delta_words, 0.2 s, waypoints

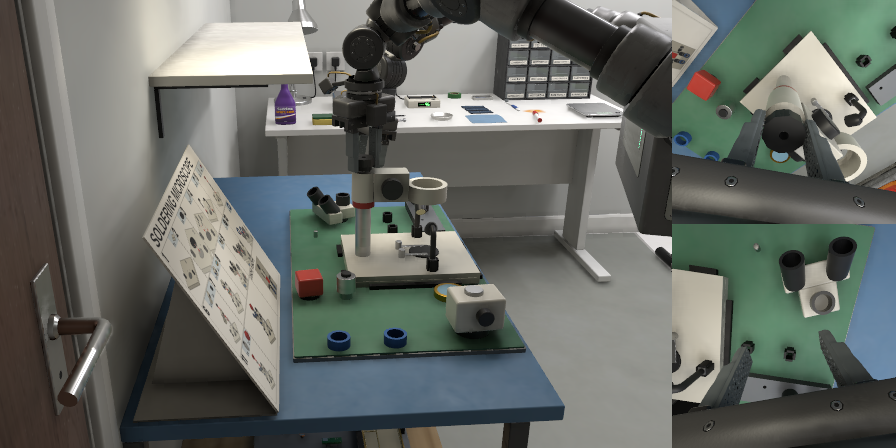R 65 438 1429, -16 98 -7, -43 0 90, 71. L 49 364 1218, 0 100 0, 79 0 61, 39. Camera 1360, 0 37 93, 100 1 0

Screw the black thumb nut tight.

R right 1 up 1 L right 0 cw 30 close 6
